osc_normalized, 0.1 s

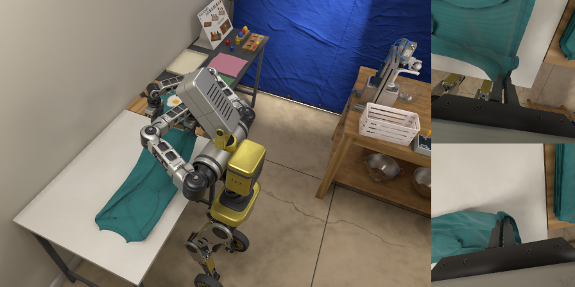R 520 -146 204, 7 1 -100, 6 -100 0, 4. L 301 -169 203, 5 0 -100, 7 -100 0, 6. Base. Camera -325 833 1385, 30 -62 -73, -88 -48 4

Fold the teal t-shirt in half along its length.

[0.000, -0.005, 0.059, 0.000, 0.000, 0.000, 1.00, 0.000, -0.001, 0.062, 0.000, 0.000, 0.000, 0.88, 0.000, 0.000, 0.000]
